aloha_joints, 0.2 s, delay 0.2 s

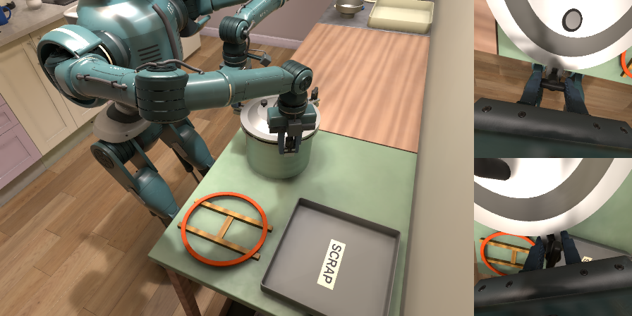R joints 101 14 -110 81 -77 76 122, 502 -40 921, 0 -1 -100, 86 50 0, 29. L joints 98 31 -96 130 94 -84 -81, 300 76 952, 0 0 -100, 1 -100 0, 38. Torso joints 377. Base. Camera 671 -633 1486, -34 63 -70, 90 44 -5
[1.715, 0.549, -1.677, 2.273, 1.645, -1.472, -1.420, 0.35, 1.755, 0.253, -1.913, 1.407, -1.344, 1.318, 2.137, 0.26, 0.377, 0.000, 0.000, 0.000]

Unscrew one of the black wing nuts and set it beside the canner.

[1.737, 0.547, -1.698, 2.272, 1.656, -1.453, -0.711, 0.25, 1.755, 0.253, -1.913, 1.407, -1.344, 1.318, 2.136, 0.00, 0.377, 0.000, 0.000, 0.000]
